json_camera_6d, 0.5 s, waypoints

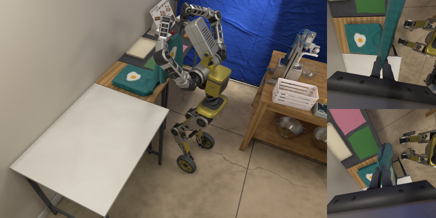R 131 -583 1869, -15 61 78, 78 55 -29, 7. L -15 -444 1732, -15 61 78, 79 55 -28, 8. Base. Camera 1385, 4 -68 -73
{"right": {"position": [0.131, -0.583, 1.869], "rotation": [0.605, -0.566, 0.560, 0.782, 0.554, -0.285], "gripper": 0.007}, "left": {"position": [-0.015, -0.444, 1.732], "rotation": [0.601, -0.569, 0.561, 0.785, 0.550, -0.284], "gripper": 0.008}, "base": [0.000, 0.000, 0.000]}

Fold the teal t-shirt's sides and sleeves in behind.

{"right": {"position": [0.132, -0.583, 1.870], "rotation": [0.604, -0.566, 0.561, 0.782, 0.554, -0.284], "gripper": 0.006}, "left": {"position": [-0.015, -0.445, 1.732], "rotation": [0.601, -0.568, 0.563, 0.786, 0.549, -0.284], "gripper": 0.007}, "base": [0.016, 0.002, 0.175]}
